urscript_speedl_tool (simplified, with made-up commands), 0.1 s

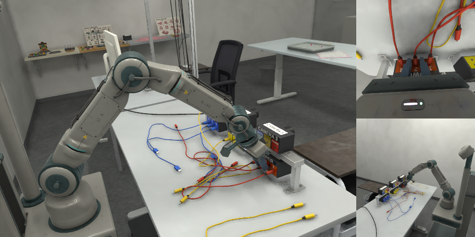R 244 561 825, 41 89 17, -39 0 92, 22. Base. Camera 609, -4 40 92, 100 9 0

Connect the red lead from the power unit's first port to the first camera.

speedl(in_tool([-0.015, 0.027, -0.086, 0.00, 0.00, 0.00]), a=5)
rq_move(205)
set_base([0.000, 0.000, 0.00])
